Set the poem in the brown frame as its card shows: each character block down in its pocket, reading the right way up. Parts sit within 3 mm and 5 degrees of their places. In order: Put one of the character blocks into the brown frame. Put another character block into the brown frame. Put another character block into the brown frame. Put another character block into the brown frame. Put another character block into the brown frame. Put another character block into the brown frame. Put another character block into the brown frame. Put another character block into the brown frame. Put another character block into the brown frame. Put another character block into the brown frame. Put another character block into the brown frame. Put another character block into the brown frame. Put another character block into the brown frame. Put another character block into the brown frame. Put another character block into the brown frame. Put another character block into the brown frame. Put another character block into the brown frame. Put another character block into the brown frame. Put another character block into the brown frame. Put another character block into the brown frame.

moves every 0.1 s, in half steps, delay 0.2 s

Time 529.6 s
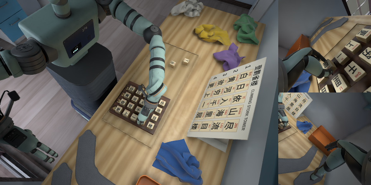C561 R428626276500600500582500442081t513490603i518589604m503590605e340601309 L504692319500600500547500588014t513479604i513442605m505462553e516639411

hold
hold
L500496506
hold
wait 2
L500496503
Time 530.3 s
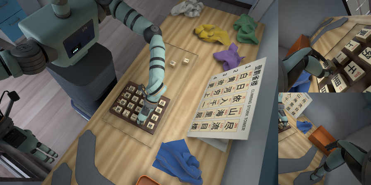C561 R428626276500600500582500442081t513490603i518589604m503590605e340601309 L504692319500600500547500588014t513479604i513442605m505462553e516639411

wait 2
L498500504
L498504504501498499500
L498506504
L500508503500500500500
L500510503
L498510504
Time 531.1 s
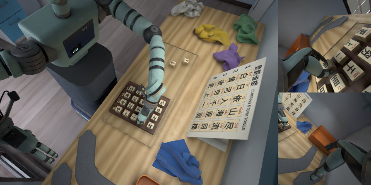C561 R428626276500600500582500442081t513490603i518589604m503590605e340601309 L504694319500600501546499589014t513479604i513442605m505462553e516639411

L498508504
hold
hold
hold
hold
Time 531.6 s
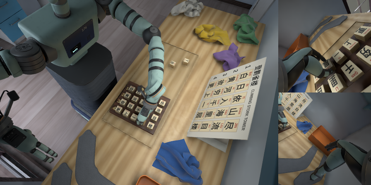C561 R428626276500600500582500442081t513490603i518589604m503590605e340601309 L503695320500600501546499589014t513480604i513443605m505462553e515641411

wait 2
L503498503
L503492503
L501486501503500503500
L501482501504500507500
L501484501505502511500
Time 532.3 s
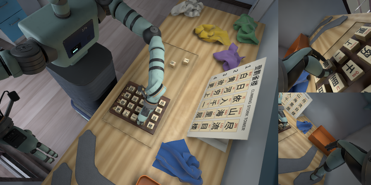C561 R428626275500600500582500442081t513490603i518589604m503590605e340601309 L504694319500600501546499589014t513479604i513442605m505462553e516640411

L501490501508502514500
L501496501509500516500
L500498500507500513500
hold
hold
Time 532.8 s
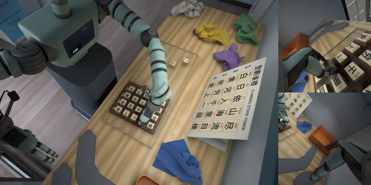C561 R428626276500600500582500442081t513490603i518589604m503590605e340601309 L504693319488599508547499588014t513480604i513443605m505462553e512640407

hold
hold
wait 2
L498498504499500499500
L497496506497500494500
L497494506495500489500
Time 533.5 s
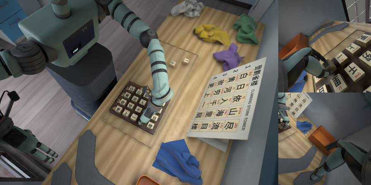C561 R428626276500600500582500442081t513490603i518589604m503590605e340601309 L504693319486599509547499588014t513480604i513443605m505462553e511641406

L496494507492500486500
L496494507492500488500
L497494506496500493500
L500496503
hold
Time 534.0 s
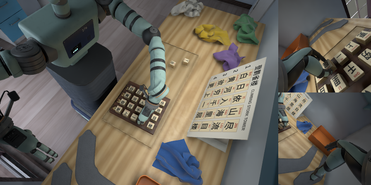C561 R428626276500600500582500442081t513490603i518589604m503590605e340601309 L504692319496600504547499588014t513480604i513443605m505462553e515640410

hold
hold
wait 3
L498500504499498499500e500496497
L497504503t502483495i502515496
L497506503
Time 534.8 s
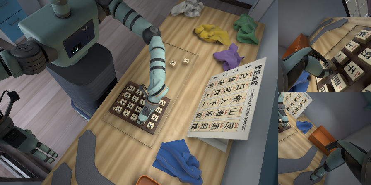C561 R428626276500600500582500442081t513490603i518589604m503590605e340601309 L504692319497600503547498588014t513480604i513443605m505462553e515639410

L500508503
L500510503
L498510504
L498504504
hold
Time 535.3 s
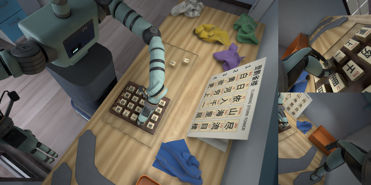C561 R428626276500600500582500442081t513490603i518589604m503590605e340601309 L504695319498600503546499589014t513479604i513442605m505462553e515640410

L500498503
hold
Lt501488497i501512497
Lt500496499i500504499
L500496503t500501500i500499500
Lt500501500i500499500
Lt500502500i500498500
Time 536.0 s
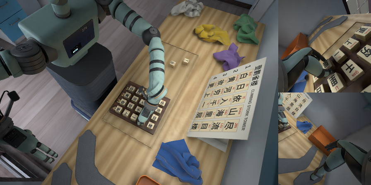C561 R428626276500600500582500442081t513490603i518589604m503590605e340601309 L504696319498600503546499589015t513480604i513441605m505462553e515641410

L497494503t500502500i500498500
hold
L500492503
L500490503t500501500m500501503
L500486503t500501500m500500505
L500480503m500500505
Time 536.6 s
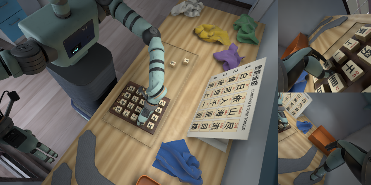C561 R428626276500600500582500442081t513490603i518589604m503590605e340601309 L504695319498600503546499589019t513482604i513438605m505462553e515640410

L498466504m500500505
L496452504m500500505
L494444508500504500500
L488438519499510499500
L472426540497522500500m500500501
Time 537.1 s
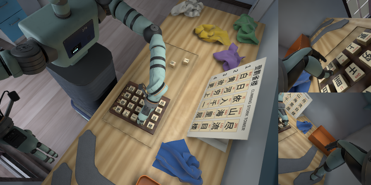C561 R428626276500600500582500442081t513490603i518589604m503590605e340601309 L504689319498600503546499589020t513483604i513438605m505463560e516637410

L459418561497536500500e527460535
L453420569499542499500
L454432568499540499500
L466456549500528500500
L481476526501516501500
